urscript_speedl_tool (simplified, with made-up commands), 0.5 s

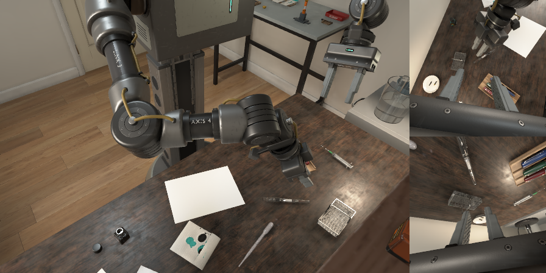R 266 587 432, 58 82 -4, 7 0 100, 26. L 329 414 554, -27 80 -53, -68 23 70, 50. Base. Camera 707, 0 71 71, 100 0 0

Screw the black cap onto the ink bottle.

right: speedl(in_tool([0.000, 0.000, 0.000, 0.00, 0.00, 0.00]), a=5)
right: rq_move(195)
left: speedl(in_tool([0.000, 0.000, 0.000, 0.00, 0.00, 0.00]), a=5)
left: rq_move(138)
set_base([0.000, 0.000, -0.080])
